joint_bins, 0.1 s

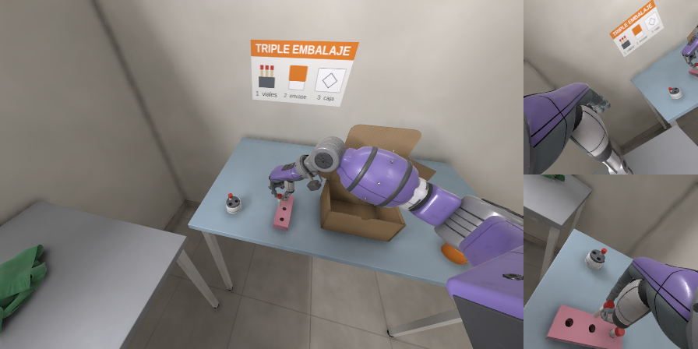R joints 56 55 -42 108 67 -62 -5, 484 -192 93, 0 0 -100, 72 69 0, 3, tips 15 35 124, 16 60 125, 7 45 63, -10 42 57. L joints 71 111 -40 121 123 -45 -18, 389 347 353, 22 -12 -97, -84 48 -26, 96, tips 15 12 123, 21 -106 124, 4 -106 125, -13 -107 122. Torso joints 483. Base. Camera 138 -25 530, 71 -22 -67, -29 -96 0

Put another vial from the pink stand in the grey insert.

136 116 124 123 127 122 126 0 128 128 128 128 128 128 128 128 128 128 128 128 128 128 128 128 128 128 128 255 128 128 128 128 128 128 128 128 128 128 128 128 128 128 128 128
